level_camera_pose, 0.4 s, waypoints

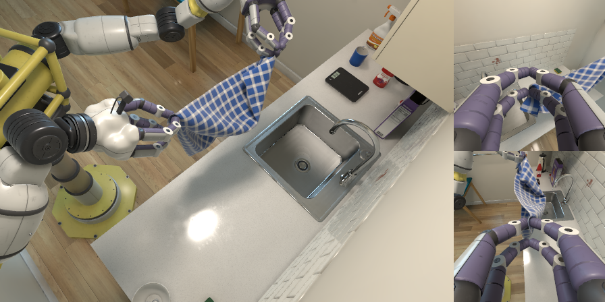R -118 705 449, 61 61 50, 63 0 -77, 0, tips 30 -12 235, 29 12 236, -29 9 235, -29 -9 235. L 220 674 760, 28 36 -89, -95 1 -30, 0, tips 29 8 234, 29 -10 235, -29 -13 232, -29 11 232. Camera 2160, 7 88 47, 100 -8 0
R471676362561561550563500423000t500500500i500500500m500500500r500500500 L555669440528536411405501470000t500500500i500500500m500500500r500500500

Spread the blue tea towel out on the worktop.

R469665364556566550567500426000t500540477i500443463m500446464r500553464 L547686438521536409403500478000t500463478i500554465m500547470r500453470
